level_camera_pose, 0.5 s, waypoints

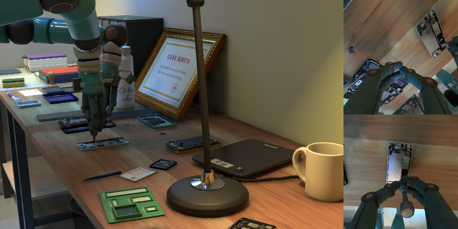R -214 332 1203, 1 100 0, 54 0 -84, 4, tips 0 -10 145, 12 9 146, -12 13 145. L -214 336 1347, -20 95 -23, -33 -29 -90, 0, tips 0 6 145, 12 -4 146, -12 -3 146. Base. Camera 391, -1 25 97, 100 2 0
R447583551501600500554500416004t500500500i500500500m500500500 L446584587480595477467471410000t500500500i500500500m500500500 B500500500

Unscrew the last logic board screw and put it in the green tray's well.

R447584550501600500554500416000t500521489i500490495m500477489 Lt500498499i500502499m500502500
